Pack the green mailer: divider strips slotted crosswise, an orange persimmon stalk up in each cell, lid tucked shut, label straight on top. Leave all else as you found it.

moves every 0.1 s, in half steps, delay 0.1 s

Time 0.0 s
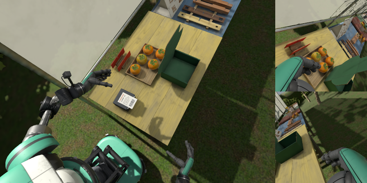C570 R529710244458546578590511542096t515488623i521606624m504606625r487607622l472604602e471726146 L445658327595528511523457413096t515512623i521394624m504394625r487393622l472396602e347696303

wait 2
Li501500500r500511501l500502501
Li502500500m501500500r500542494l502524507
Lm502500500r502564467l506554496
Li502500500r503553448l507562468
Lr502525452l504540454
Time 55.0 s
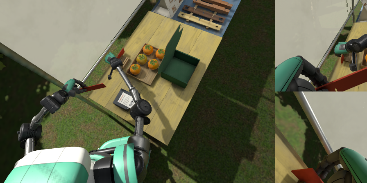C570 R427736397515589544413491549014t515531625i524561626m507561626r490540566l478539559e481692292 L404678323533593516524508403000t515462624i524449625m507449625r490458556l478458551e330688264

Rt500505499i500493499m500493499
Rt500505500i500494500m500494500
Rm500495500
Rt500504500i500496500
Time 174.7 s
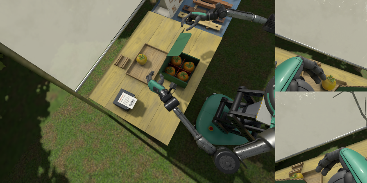C570 R556695430430544444435492575030t515524624i524568625m506570625r490540566l479539559e688692422 L507695349519544588597507476032t515477624i524430626m506429625r490460566l479460559e575681233

R484498469500498500500t500504500i500495500 L520496528t500496500i500506500m500504500
R485500473t500504500i500495500m500495500 L517500526t500496500i500506500m500506500
R485498475t500504500i500495500m500495500 L514500523t500496500i500506500m500506500
R492498484t500504500i500495500m500495500 L510498514t500496500i500506500
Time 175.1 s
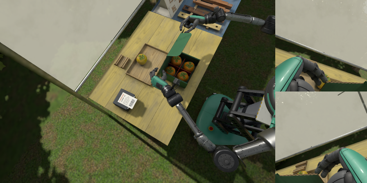C570 R552695423430544443434492575020t515528624i524562625m506564625r490540566l479539559e684693421 L512694355519544588597507476021t515472624i524438626m506435625r490460566l479460559e574682236

Rt500504500i500495500m500495500 Lt500496500i500506500m500506500
Rt499504500i500495500m500495500 Lt500496500i500506500m500506500
R500500500t499504500i500495500m500495500 Lt500496500i500506500m500506500
Rt500504500i500494500m500495500 Lt500496500i500505499m500506499
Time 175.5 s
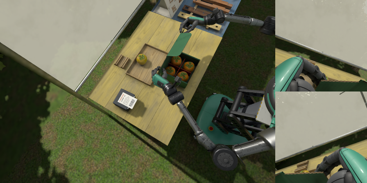C570 R552694422430544443434492575010t515532624i524557626m506558625r490540566l479539559e684694421 L513694356519544588597508476011t515468624i524444626m506441626r490460566l479460559e574682236

Rt500504500i500495500m500495500 Lt500496500m500506499
Rt500505500m500495500 Lt500495500m500505500
Rt500503499i499498499m500499499 Lt500495500i500501500m500501500
Rt501508497i499497498m500497497r500500498l500500499 Lt500496499m500501499
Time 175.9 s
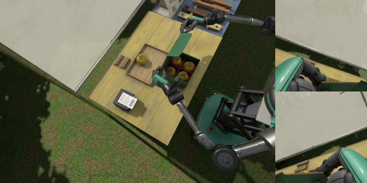C570 R552694422430544443434492575002t515536625i524551626m506553626r490540566l479539559e684694421 L513694356519544588597508476002t515465625i524449625m506447626r490460566l479460559e574682236

Rt502513495i498494497m500495496r500500497l500500497 Lt500492497i499504498m500504497r500500497l500500498
Lt501487495i498507497m499507496
R504498499500502500500t501512496i498494498m499494497r500500497 L504500499500498500500r500500497l500500497
R518502491501508502500r500500497l501501498 L518504491499492502500t501487495i498507497m499508496r500500497
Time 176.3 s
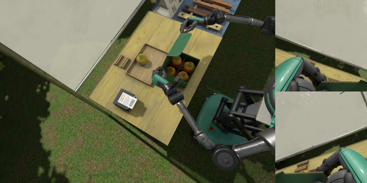C570 R551695421430544443434492575000t515538624i523551625m507553625r491540563l479539557e684694421 L513694356519544588597507476000t515462624i524449625m506447625r490460564l479460558e574682236

R532506479502516501500l501501498 L535508483499486502500r500500497l501499498
R540510471504524501500t502512496r500500497l501501498 L547512482499480504500r500500497l501499498e524526467
R537510468504530501500m500493497l500500498 L548514485499472504500i498506498r500500497l501499498e529540476
R528510466505532503500i499495498r499500497l500500498 L546512494500468506500
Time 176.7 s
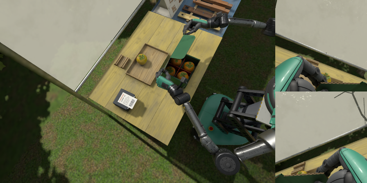C570 R557695418425544451442490581000t514538624i523550625m506554625r491540560l479540555e690697420 L518695353509544589598509485000t515462624i524450624m506447625r490460561l479460555e577685231

R520508464505534503500e501558456 L544510503500464506500t502488496m500509496r500499497l500500498
R514504457505536503500m499491496r499501498l500501498e483560451 L544508511499464504500
R506502453503538503500e467558445 L546504519499464504500t503489497i498507497m500510495r500499498l500500498
R499500449502536501500 L546502527499466504500
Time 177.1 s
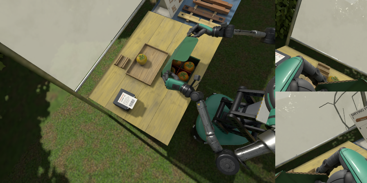C570 R561697413415545473464486592000t514539623i523551625m507554625r490540558l479540552e691709411 L525696351484545588599514510000t514461623i524449625m506447625r490459558l479459553e582695231

R492498446502534501500i498491497m499493497r500502499l500501499 L544502534501466502500i498509496m499507496r499499499l500499498
R484498446502532501500 L540500541499468502500
R482498447504528499500i498491496m500497498 L536502542497470503500i498509496m499504498r499499499
R487506450506522500500 L536510534497476505500t499486495m499502499r500499499e506526569
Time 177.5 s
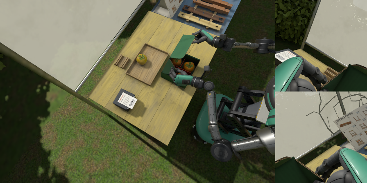C570 R560697403410543500492484598000t517538624i524554627m505550624r490542556l478542551e678719396 L533696357460544580591517537000t518463625i525446626m506451623r490458557l478458551e584707249

R498514451507516502500t497512496i498489496m500498499 L540518525498484507500
R509522456507506502500 L542526510498494509500t496486495i496513496m500501500
R518530464507498502500t495510496i497485495m500496498e524510496 L540534502500502506500
R521536470507492502500 L538540494499508504500t494488495
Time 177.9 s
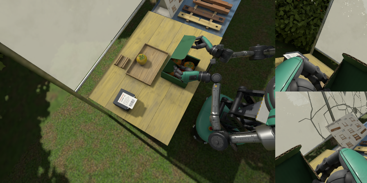C570 R562699397410541513504479598003t519538624i526560628m506552625r490543556l478542551e677723391 L539698359447541574585522548002t520463624i525442627m506450624r490457556l478458551e587711253

R522538472506490500500 L533542493497510505500
R518542475506488500500m500498499 L531544492498512507500
R515544478506486500500 L527546491498514507500
R516548481506484500500 L522548490498514507500e508496459
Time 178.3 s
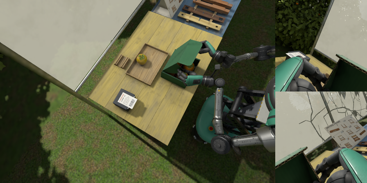C570 R568706394408538513503474596005t517536624i526560628m506551624r490543556l478542551e687724392 L545705355447538576585526546004t518463624i525441628m506449625r490457556l478458551e590713246

R515550488507482502500 L518550489498516507500
R513548493507482502500i496482494m500496498 L513548488500516506500
R509542496506484500500e539486523 L510544489499516504500
R503530497 L507530494t498488496m499505497
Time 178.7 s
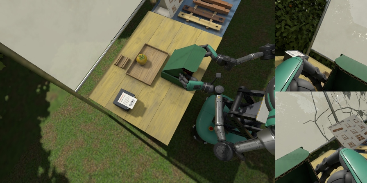C570 R572713392406534508497470595005t515536624i526561628m506550624r490543556l478542551e695724394 L548712352450534580586531541003t516463624i525441628m506449625r490457556l478458551e592712239

R497516495501492498500
hold
L502506506498504499500i496517494m500504498
Rt501513496i494482494
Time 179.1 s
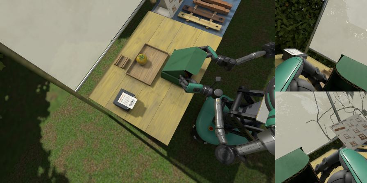C570 R573716392406533505494468595006t514535624i527560628m507551624r490543556l478542551e698722396 L548715351452533581587532538003t515464624i525441628m505450624r490457556l478458551e592711236

hold
Rt500509498i497488497m499498499
Rt500502500i501498500m500499500 Li497517494m500503499
Rt500499500i502501500m500501500
Rt499499499i501502499m501502500
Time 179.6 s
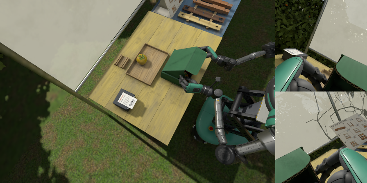C570 R573716392406533505494468595007t515534625i526561628m506551624r490543556l478542551e698722396 L548716351452533581587532538004t516465624i524442628m506450624r490457556l478458551e592711236

Rt499499499i500503499m500503500 L503504505
Rt499499499i501506500m500504500 Lm500502499
Rt499496500i500509498m500509501r500499502l500499501
Rt499495500i500508497m500509501r500497503l501497503
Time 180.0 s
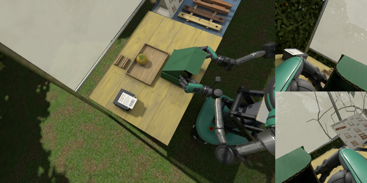C570 R573716392406533504493468595012t516530624i526561628m507553624r490543556l478542551e698722396 L548716351452533581587532538005t516466625i525442628m506450624r490457556l478458551e593711236

Rt499496500i499508496m500507501r500498506l501498505
Rt499500500i498504495r500499504 Lm500501500
Rt500503500i498500497m500502500r500500503l500500502
R501500502t500504500i498497499r500500502l500500502
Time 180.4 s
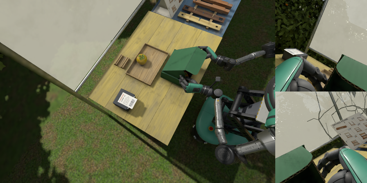C570 R572717391406534503492468594025t515526624i525571625m507562625r490540561l479539555e698722396 L548716351452533581587532538005t516466625i525442628m506450624r490457556l478458551e593712236

Ri500494502r500500502
Ri500494502r500500502
Ri500494502r500500502l500500502
R507500496t500494500i500502501m500506500r500500502
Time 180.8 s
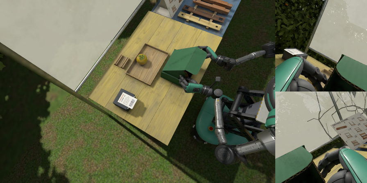C570 R572717392406534503492468594020t515530624i524567625m507564625r490540564l478539557e698722396 L548716351452533581587532538005t516466625i525442628m506450624r490457556l478458551e593712236

R529496484500502500500t500488500i500510500m500512500r500500502
R548490479t500485500i500516499m500515500l501500501 Li495518493m500500501
R554476486501498496500
R541460506501492487500i500505500e530470538
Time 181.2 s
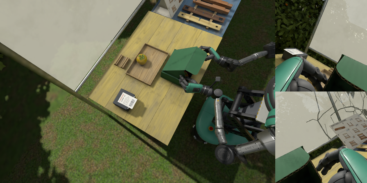C570 R578716389406534504493468594039t515520624i524575626m507574625r490540566l478539559e702722396 L548716351453533581587532538005t516466625i525442628m506450624r490457556l478458551e593712236

R510440539500484475500i500499500e505448567
R484424564500478467500e483428585
R472416574501474463500e471416586
R471418570503474462500e466412575
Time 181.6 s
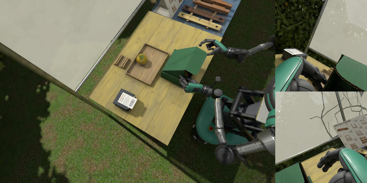C570 R581705395412548495478470593050t515514624i524580625m507579625r490540566l479539559e704713408 L548716351453533581587532538005t516466625i524442627m506450625r490457556l478458551e592712237

R470424559502474460500e456418561
R470432543501474458500
R469444523503472458500
R467456500505472457500
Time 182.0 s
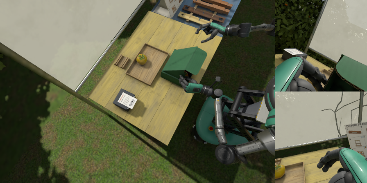C570 R576690407432571482454478586050t515514624i524579625m507579625r490540566l479539559e695696421 L548716351453533581587532538005t516466625i524442627m506450625r490457556l478458551e593712237

R466468480507474457500
R467480459510474458500
R465492439512474458500
R466502426514476457500
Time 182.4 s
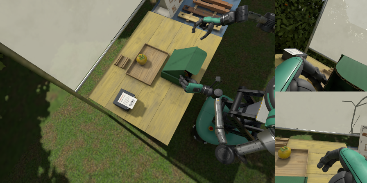C570 R570683404460588475434491574050t515514624i524579625m507579625r490540566l479539559e675687422 L548716351453533581587532538005t516466625i524442627m506450625r490457556l478458551e593712237

R466508418514476459500
R466510416514476459500
R468510415512476460500
R471508421513478463500
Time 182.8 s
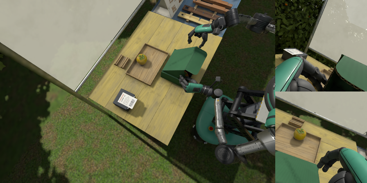C570 R563685385498598481420509559050t515514624i524579625m507580625r490540566l479539559e649677411 L548716351453533581587532537005t516466625i524442627m506450625r490457556l478458551e593712237

R477508436511482470500
R485506457507488480500 Lt497486496i497517494m500501499
R493502479504494491500
hold
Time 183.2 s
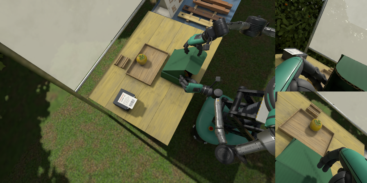C570 R560687374518598489417521551050t515514624i524579625m507579625r490540566l479539559e640672403 L548716351453533582587532537005t516466625i524442627m506450625r490457556l478458551e593712237

hold
hold
hold
hold
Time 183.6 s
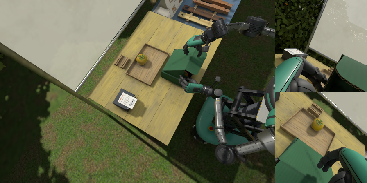C570 R560687373519598489416522551050t515514624i524579625m507579625r490540566l479539559e639672402 L548716351453534581587532537005t516466625i525442628m506450625r490457556l478458551e593712237

R499502502
hold
hold
hold
R505516503497500497500e506502507
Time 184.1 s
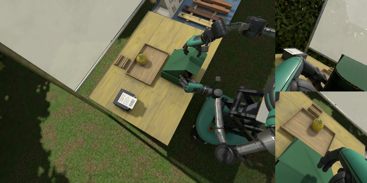C570 R559687374519598489416522551050t515514624i524579625m507580625r490540566l479539559e639672402 L548716351453534581587532537005t516466625i525442628m506450625r490457556l478458551e593712237

R510530506494500493500
R509534504494498493500
R506526500
R506520498499500498500
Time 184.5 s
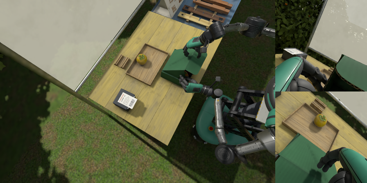C570 R561692374522596486417526549050t515514624i524579625m507580625r490540566l479539559e641674403 L548716351453534581587532537005t516466625i525442628m506450625r490457556l478458551e593712237

R506518498
hold
hold
R500500500
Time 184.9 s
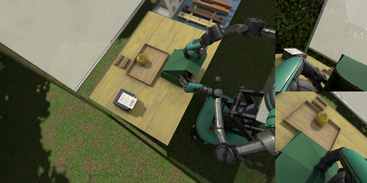C570 R562695374523596486417527549050t515514624i524579625m507579625r490540566l479539559e641676404 L548716351453534581587532537005t516466625i525442628m506450625r490457556l478458551e593712237

Lt498486496
Lt499489497i497513496
Rm499500500 Lt500496499i499505499
Lt500501500i500499500m500499500
Li500499500m500498500
Lt499502500i500496500m500497500
Lt499502500i500496500m500497500
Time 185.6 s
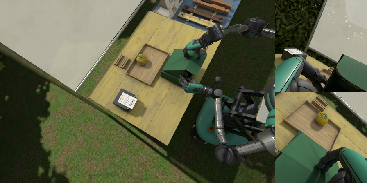C570 R562695374523596486417527549050t515514624i524579625m506580625r490540566l479539559e641676404 L549716351453534582587532537009t516468625i525441628m506448625r490457556l478458551e592711236

Lt499505499i500492499m500493500r500501501l500501501
Lt499506499i500489498m500490500r500503503
Lt499503499i499492495r500502506l500501504
Rm501500500 Lt500499500i499498497r500501504l500501504
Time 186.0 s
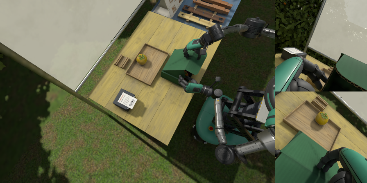C570 R562696374523596486417527549050t515514624i524579625m506580625r490540566l479539559e641676404 L549716352454534582588532536023t515474624i524432626m506439625r490460559l478459552e592711236

Lt500496500i500503500r500500503l501501506
Li500504501r500500502
Lr500500502l501501504
Li500502500r500500502l500500502
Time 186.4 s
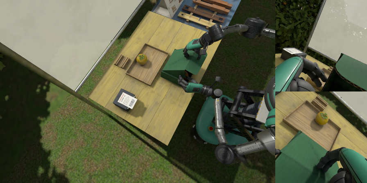C570 R562696374523596486417527549050t515514624i524579625m507580625r490540566l479539559e641676404 L549716352454534582588532536019t515470624i524435625m506437625r490460563l479461558e592711236

Lr500500502
Lr500500502l500500501
Lr500500502
L514498490
L539494475
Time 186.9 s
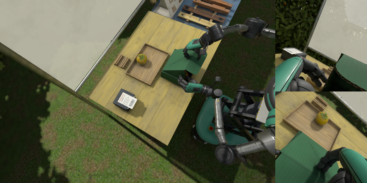C570 R562696374523596486417527549050t515514624i524579625m507580625r490540566l479539559e641676404 L550716351454534582588532536018t515470624i524436625m506437625r490460566l479461560e593711236

L541494460497498505500
L516500452491494513500e505484466
R502502499504500507500 L471510452485490521500e494476470
R504506499511500520500m499499500 L429518457478490528500e489474480
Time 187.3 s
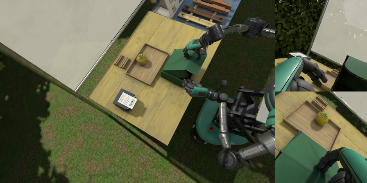C570 R562695374522597486417526549050t515514624i524579625m507580625r490540566l479539559e641676404 L554716343450535579585539537018t515470624i524436625m506437625r490460566l479461560e594710230

R507510496518500528500 L405522461475490531500e486476485
R511514493521500534500 L399522460473490530500e485476489
R513514493522500536500 L397518455470492527500e484474488
R513518493522498538500 L398516450467496523500e485468483
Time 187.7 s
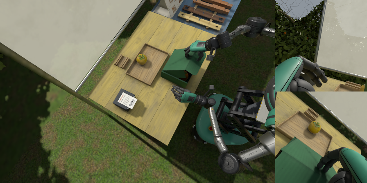C570 R562698373501600499414502551050t515514624i524579625m506579625r490540566l479539559e647679408 L534721334436536568571562533018t515470624i524436625m506437625r490460566l479461560e592705227

R511520493522498538500t501500500 L401514445461500518500e484462479
R509520494522500538500 L404512442458502513500e485456475
R509522494520500536500 L407510437455504510500e487452472
R509524496522500538500 L409508435454508506500
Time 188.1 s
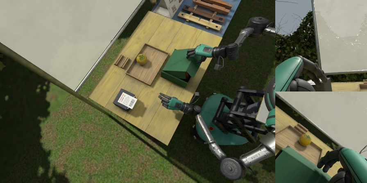C570 R564701373475596515418471549050t515514624i524579625m506579625r490540566l479539559e654684412 L513724322431545557562577513018t515470624i524436625m506437625r490460566l479461560e588697222

R507526496522500538500 L408506433451510502500
R507526496522500538500 L410506431451510501500
R507528496522500536500 L420504438455508501500
R507532496521500534500e518522497 L436504453463508499500
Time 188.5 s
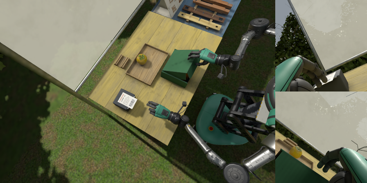C570 R565705372451582529429443542051t515514624i524579625m506579625r490540566l479539559e660690414 L494726308433561543560578481018t515470624i524436625m506437625r490460566l479461560e586687218

R507536496519502532500t501501501e514522496 L459502471477506500500
R511540493515500527500 L482500486490502501500
R511542493514500523500
R509542496514500521500 L500500500
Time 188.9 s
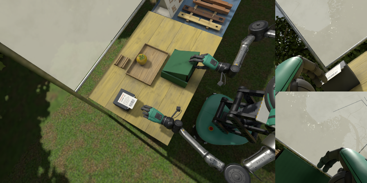C570 R567712371435566538443425533050t515514625i524579625m506579625r490540566l479539559e663694413 L486727303435567535559574468018t515470624i524436625m506437625r490460566l479461560e585684218

R509538496508502516500t501501500
R507530496
R506518498496500493500t501500500m501500500
R504508499488500476500e500490506
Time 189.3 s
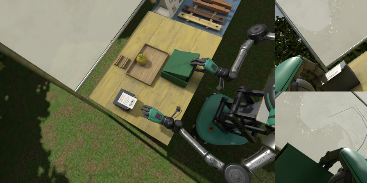C570 R569718369430558541450419530050t515515625i524580625m506580625r490540566l479539559e665699411 L486727303434567535559575468018t515470624i524436625m506437625r490460566l479461560e585684217

R504500499481500466500e496484507
R504498499478500462500
R506500498478500462500t499500499
R505502497480500464500i500498500
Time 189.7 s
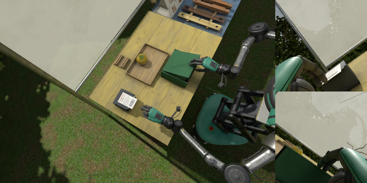C570 R570719369446578531433437540051t516515625i524580625m507580625r490540566l479539559e665697412 L486727303434567535559575468018t515470624i524436625m506437625r490460566l479461560e585684218

R505508497484500471500
R505518497489500480500m499498500e494496500
R507528496493500487500i500498500
R505532497496500493500
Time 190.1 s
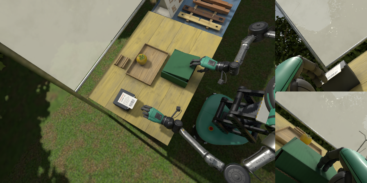C570 R572722368461589523423455545051t515515624i524580625m507581625r490540566l479539559e664696412 L486727303434567535559574468018t515470624i524436625m506437625r490460566l479461560e585684218

R505532497497500497500m499497500
R504532499m500497500
R502524499
R502512499i500501500m500496500
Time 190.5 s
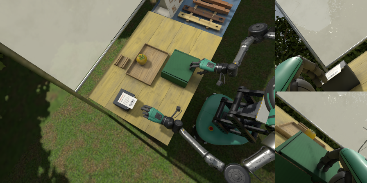C570 R573729367463591521422457546050t515515624i524578625m506580626r490540566l479539559e665698412 L486727303434567535559575468018t515470624i524436625m506437625r490460566l479461560e585684217

Ri500501500
hold
R500502500
R500486500t500505500i500495500m500493499 L489500507t500506500i500495500m500494501
R500458500m500494499e489482505 L470500518t500511500i500489500m500488501
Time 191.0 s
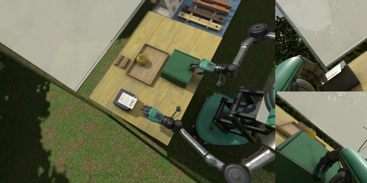C570 R573729367463590521422457546050t515515624i524579625m506581626r490540566l479539559e665698412 L486727303434567535559575468018t515470624i524436625m506437625r490460566l479461560e585684217

R498438501i500495500m500494500e486474508 L459500525t500515500i500485500m500484500
R499440502t500503500i500495500m500495500 L460500523499498498500
R500458500t500503500i500495500 L473500515
Ri500495500m500495500
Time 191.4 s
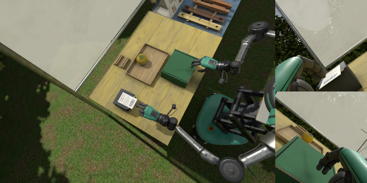C570 R573719367463591521422458546039t515519624i524573626m506572625r490540566l479539559e663695413 L479727307435567535559574468046t515483625i524423626m506422625r490460566l479461560e582688224

Rt500503500i500494500m500495500
Rt500503500i500494500m500495500
Rt500503500i500494500m500495500
Rt500504500i500494500m500495500
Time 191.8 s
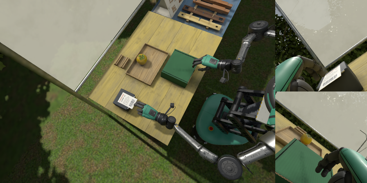C570 R573717367463591521422458546028t515523624i524565626m506566625r490540566l479539559e663694413 L478727308435567535560574469050t515485624i524421625m506420625r490460566l479461560e581688226

Ri500494500m500495500
Rt500504500i500494500m500495500
Rt500504500i500494500m500495500
Rt500504500i500494500m500495500
